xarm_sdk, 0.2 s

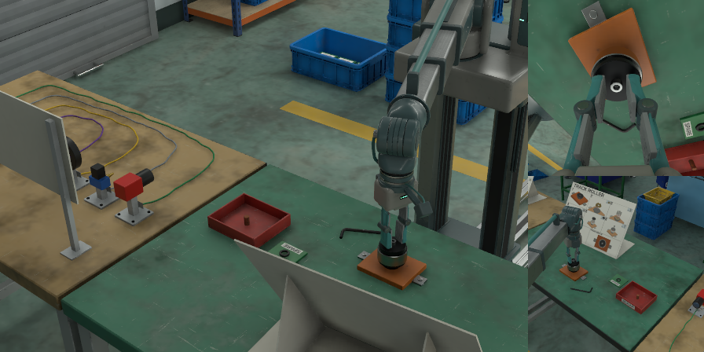R 809 296 82, 0 0 -100, 93 -38 0, 22. Base. Camera 1977 998 1077, -63 -56 -53, -64 76 -4
arm.set_servo_cartesian([809.2, 295.6, 82.2, 180.0, -0.1, 67.8])
arm.set_gripper_position(195)
base.move(0.0, 0.0, 0.0)

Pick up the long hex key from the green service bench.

arm.set_servo_cartesian([807.0, 291.3, 108.1, 180.0, -0.1, 75.1])
base.move(-0.1, 0.0, 0.0)
